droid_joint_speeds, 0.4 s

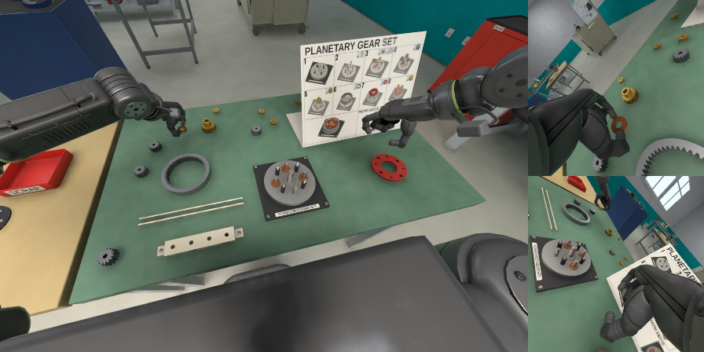R joints 89 106 -73 132 106 -65 -9, 353 -342 181, 1 0 -100, 82 58 0, 26, tips 14 13 90, 13 66 92, 5 37 62, -8 34 55, -18 33 49. L joints 93 46 -94 104 63 -62 52, 575 140 108, 0 0 -100, -97 25 0, 12, tips 14 -22 91, 15 -55 92, 5 -37 53, -9 -36 47, -18 -35 43. Torso joints 644. Base. Head -13 57. Camera 121 -16 480, 53 -12 -84, -22 -98 0

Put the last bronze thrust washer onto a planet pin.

[0.01, -0.01, 0.02, -0.01, 0.01, -0.02, 0.01, 0.68, 0.000, 0.000, 0.000, 0.000, 0.000, 0.000, 0.000, 0.000, 0.000, 0.000, 0.000, 0.000, 0.000, 0.000, 0.000, 0.07, -0.27, -0.05, 0.45, -0.14, -0.19, 0.44, 1.00, 0.000, 0.000, 0.000, 0.000, 0.000, 0.000, 0.000, 0.000, 0.000, 0.000, 0.000, 0.000, 0.000, 0.000, 0.000, -0.006, 0.000, 0.000, 0.000, 0.00, 0.00]
